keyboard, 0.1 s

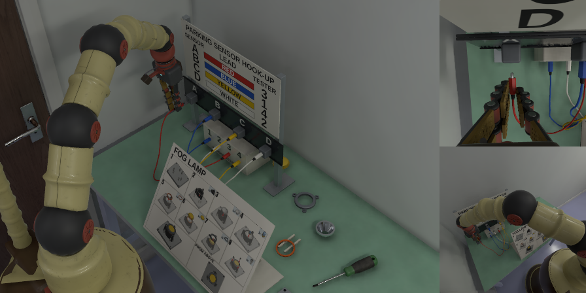R -206 1330 1600, 8 99 6, 67 -1 -75, 11. Camera 1496, -3 69 72, 100 4 0

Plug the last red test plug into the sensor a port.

> x11
